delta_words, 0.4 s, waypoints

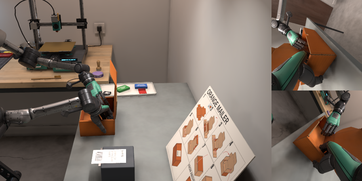R -137 682 1110, 35 94 1, -9 2 100, 15, tips 15 37 122, 21 67 125, 4 66 124, -13 64 121, -28 67 109. L -161 691 1312, 57 82 1, -4 2 100, 43, tips 15 -18 124, 21 -76 125, 5 -76 125, -12 -77 121, -28 -79 109. Base. Camera 1571, 0 41 91, 100 1 0

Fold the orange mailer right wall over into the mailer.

R right 1 down 9 near 4 tipnear 1 tipleft 1 close 15t504526489i499479494m501490497r500497499l500497500 L down 12 away 1 tipaway 1 tipleft 1 open 2t499500501i503497501m500500500r500500500l500501500
